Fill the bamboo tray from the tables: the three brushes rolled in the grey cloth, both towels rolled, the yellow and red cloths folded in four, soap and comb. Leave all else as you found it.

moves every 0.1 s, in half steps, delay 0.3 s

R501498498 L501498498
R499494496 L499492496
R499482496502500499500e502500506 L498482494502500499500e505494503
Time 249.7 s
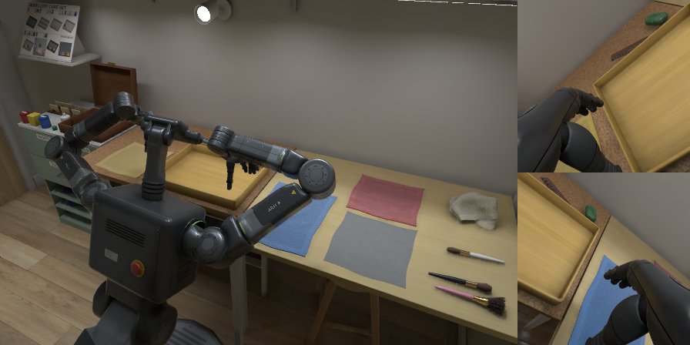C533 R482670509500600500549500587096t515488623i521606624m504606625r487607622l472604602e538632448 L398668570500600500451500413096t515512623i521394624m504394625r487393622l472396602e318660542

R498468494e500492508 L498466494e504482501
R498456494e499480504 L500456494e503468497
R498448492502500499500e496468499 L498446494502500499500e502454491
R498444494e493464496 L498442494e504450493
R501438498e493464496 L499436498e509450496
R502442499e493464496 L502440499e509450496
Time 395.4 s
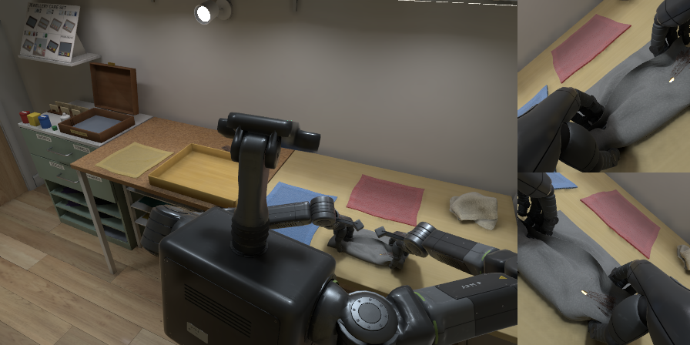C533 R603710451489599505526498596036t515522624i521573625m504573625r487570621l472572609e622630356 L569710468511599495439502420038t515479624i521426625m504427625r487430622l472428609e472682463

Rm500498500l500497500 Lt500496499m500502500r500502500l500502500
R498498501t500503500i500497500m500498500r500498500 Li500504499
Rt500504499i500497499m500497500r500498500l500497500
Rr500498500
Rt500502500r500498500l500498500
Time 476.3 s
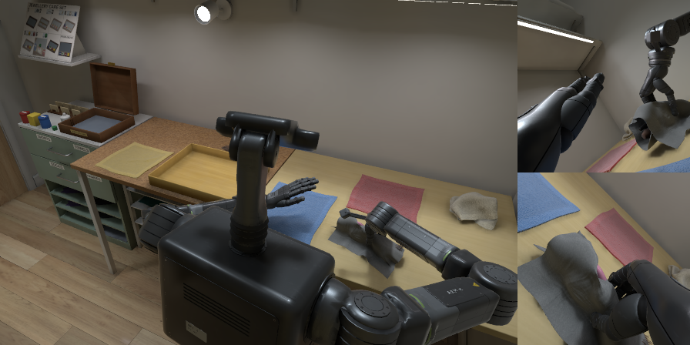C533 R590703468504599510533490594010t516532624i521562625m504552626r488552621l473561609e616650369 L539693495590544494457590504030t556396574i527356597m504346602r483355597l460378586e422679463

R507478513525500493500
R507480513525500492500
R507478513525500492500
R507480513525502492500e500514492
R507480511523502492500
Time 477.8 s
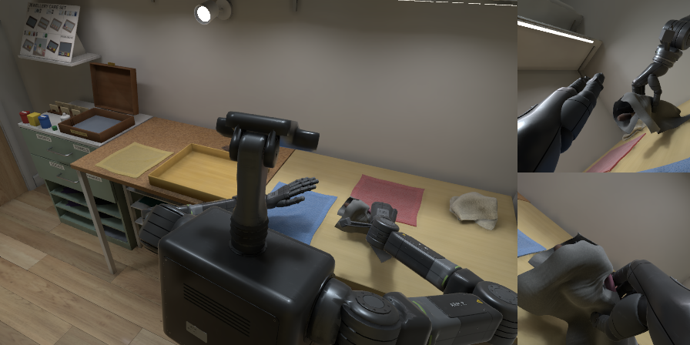C533 R594694476517587547530450581010t516532624i521562625m504552626r488552621l473561609e616657363 L539693495590544494457590504030t556396574i527356597m504346602r483355597l460378586e422679463

hold
hold
hold
hold
hold
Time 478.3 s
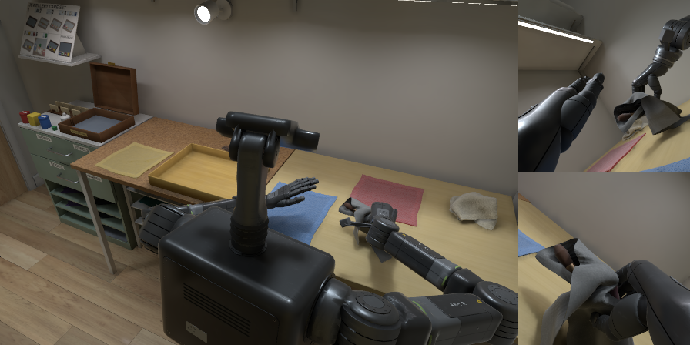C533 R594694476517587547530450581010t516532624i521562625m504552626r488552621l473561609e616657363 L539693495590544494457590504030t556396574i527356597m504346602r483355597l460378586e422680463

hold
hold
hold
hold
hold
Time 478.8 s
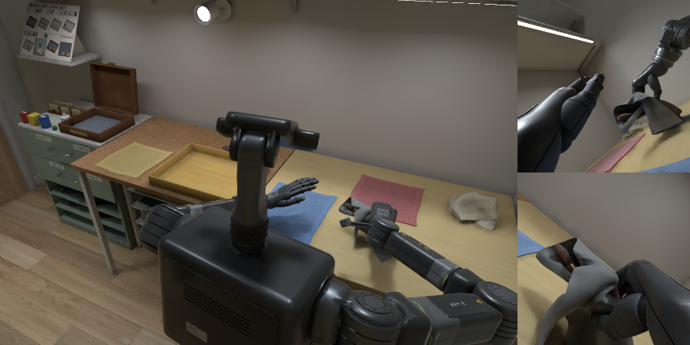C533 R594694476517587547530450581010t516532624i521562625m504552626r488552621l473561609e616657363 L539693495590544494457590504030t556396574i527356597m504346602r483355597l460378586e422680463

hold
hold
R495496487492500502500
R488494478485500504500
R487490472479500507500
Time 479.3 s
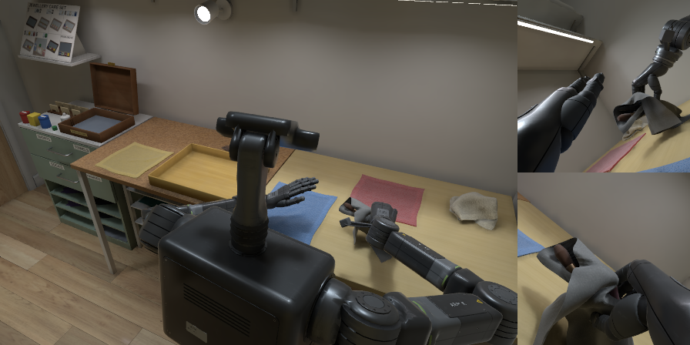C533 R594694476517587547530450581010t516532624i521562625m504552626r488552621l473561609e616657363 L539693495590544494457590504030t556396574i527356597m504346602r483355597l460378586e422680463

R485492473477500508500
R487490472477500508500
R485492473479500507500
R484492471479500507500
R484492471479500507500
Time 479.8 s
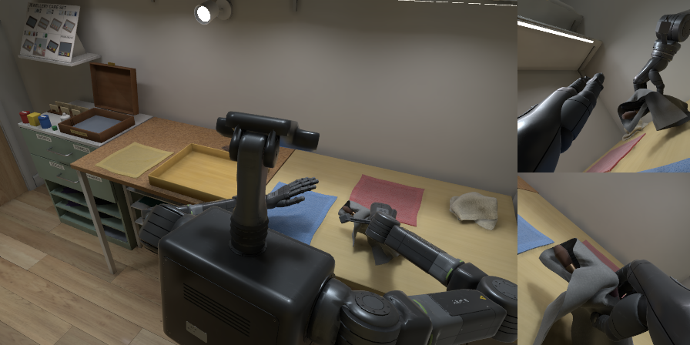C533 R592693471513592536532462587010t516532624i521562625m504552626r488552621l473561609e617653363 L539693495590544494457590504030t556396574i527356597m504346602r483355597l460378586e422680463

R487492472479500506500
R487492474479500506500
R488498476479500507500
R491504480481500507500
R491508482481500507500e499486511
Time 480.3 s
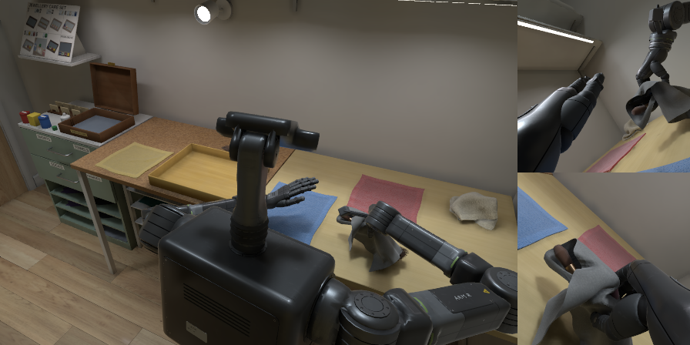C533 R588692464507598519534480592010t516532624i521562625m504552626r488552621l473561609e618647364 L539693495590544494457590504030t556396574i527356597m504346602r483355597l460378586e422680463

R492508484481500507500
R492506484481500507500
R494510483481500507500
R498512492486500504500
R503516505
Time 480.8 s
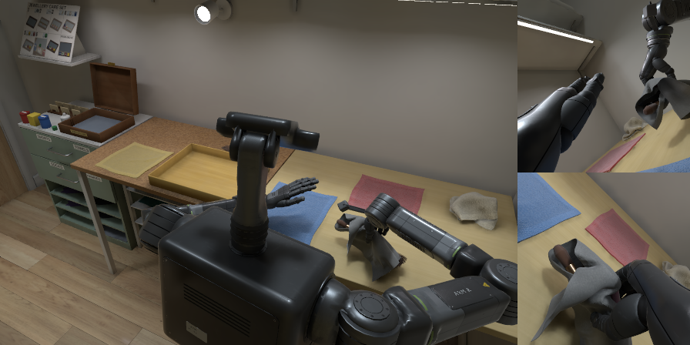C533 R585693459501600502535498594010t516532624i521562625m504552626r488552621l473561609e618644367 L540693495590544494457590504030t556396574i527356597m504346602r483355597l460378586e422680463

R505518511
R507518513
R507518511
R507518511
R507518511
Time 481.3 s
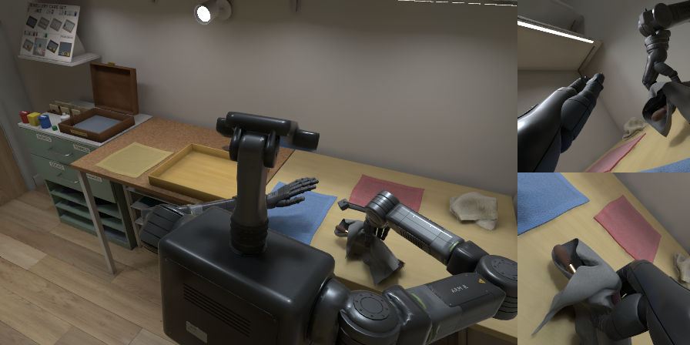C533 R585697458498600493535508594010t516532624i521562625m504552626r488552621l473561609e617645369 L539693495590544494457590504030t556396574i527356597m504346602r483355597l460378586e422680463

R507516513
R507518513
R507516511
R506514509502500499500
R504510509504500499500
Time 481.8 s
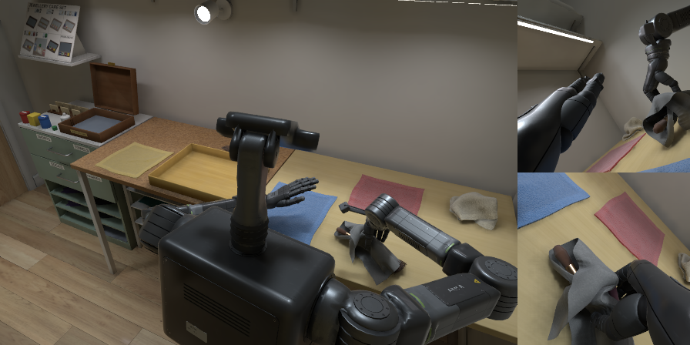C533 R586702461498600493534508594010t516532624i521562625m504552626r488552621l473561609e616647371 L539693495590544494457590504030t556396574i527356597m504346602r483355597l460378586e422680463

R504508507
R504508507504500499500
R506508507
R506508507
R506508507502500499500
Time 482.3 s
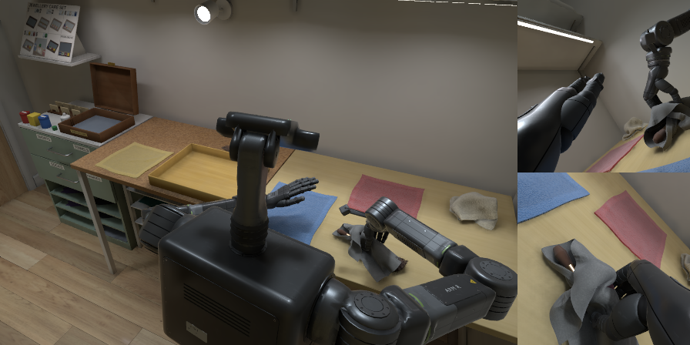C533 R588706464498600494535506594010t516532624i521562625m504552626r488552621l473561609e615650372 L539693495590544494457590504030t556396574i527356597m504346602r483355597l460378586e422680463

R504508507504500499500
Re499498502
hold
hold
hold
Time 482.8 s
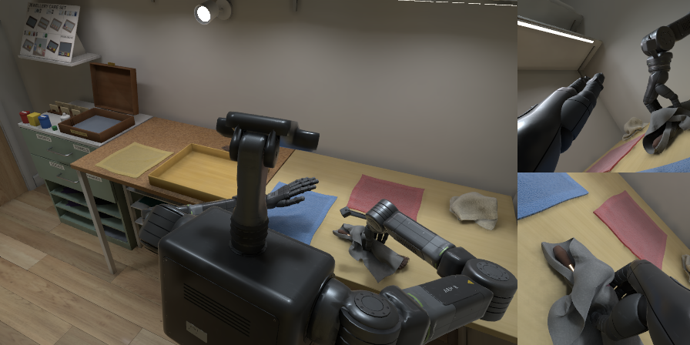C533 R589709466499600496534504594010t516532624i521562625m504552626r488552621l473561609e614651373 L539693495590544494457590504030t556396574i527356597m504346602r483355597l460378586e422680463

hold
hold
Rt499506498i500498500m500499499r499502501l500503501
Rt499495500i500508501m500510501r499514502l499510501
Rt499483501i500518501m499523502r499525501l500516501
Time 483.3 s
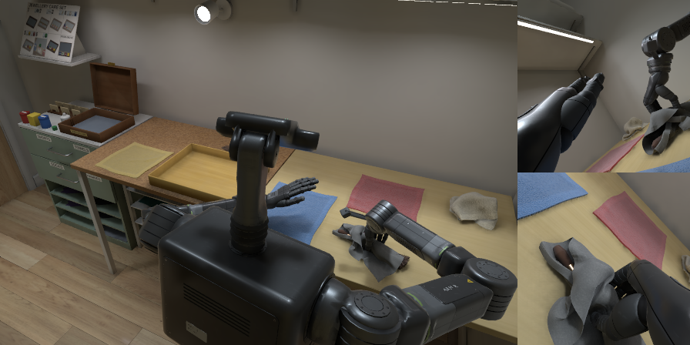C533 R589709467499600497535504594010t516532624i521562625m504552626r488552621l473561609e614650373 L539693495590544494457590504030t556396574i527356597m504346602r483355597l460378586e422679463

Rt499479500i500520500m499526500r500527500l500517500
Rm501517499r501518499l501513499
Rm501512498r501510499l500509499
Rl500506499
Ri500501500
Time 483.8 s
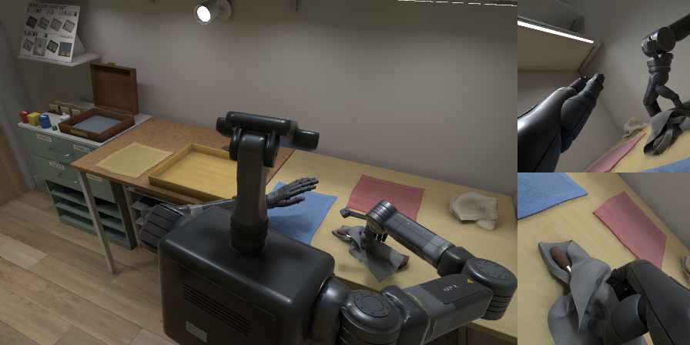C533 R589709467499600497535503594046t515516625i521579626m503575627r487577623l472579610e614650373 L539693495590544494457590504030t556396574i527356597m504346602r483355597l460378586e422679463

hold
hold
hold
hold
R502486499
R502476499502502499500
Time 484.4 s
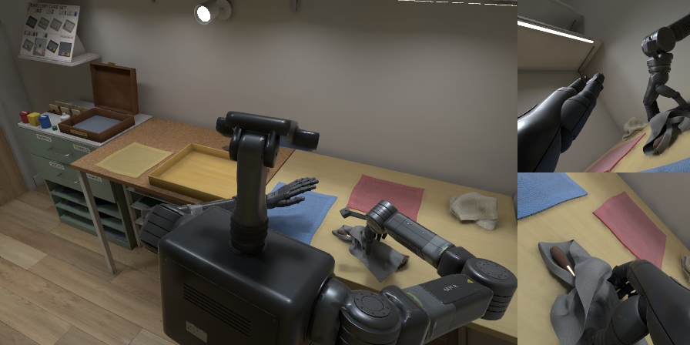C533 R589709467499600497535503594058t515511624i521583625m504583626r488584622l472586609e614650373 L539693495590544494457590504030t556396574i527356597m504346602r483355597l460378586e422679463

R502468501
R500468500502502499500
R500466500504500499500
R502468499
R502468499502502499500
